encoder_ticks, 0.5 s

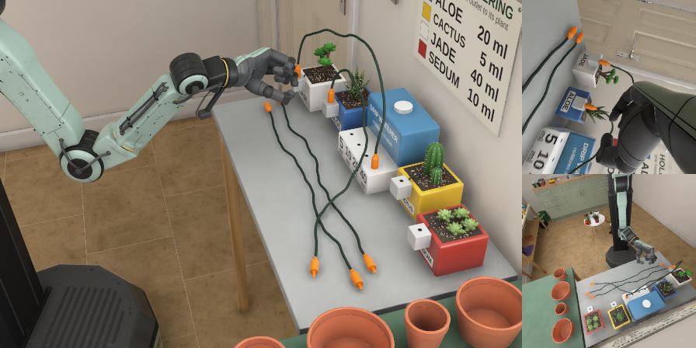R joints -1 17 118 34 -66 -96, 726 108 166, 92 -9 -39, 14 99 9, 13, tips 22 33 129, 23 79 131, 8 52 90, -13 48 79. Torso joints 532. Camera 792 -1160 907, -10 79 -61, 99 9 -5
2039,2245,3385,2432,1292,957,13,22,33,129,23,79,131,8,52,90,-13,48,79,532

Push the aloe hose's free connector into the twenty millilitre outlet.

2089,2275,3404,2153,1243,1280,14,22,33,129,23,79,131,8,52,89,-13,49,79,532
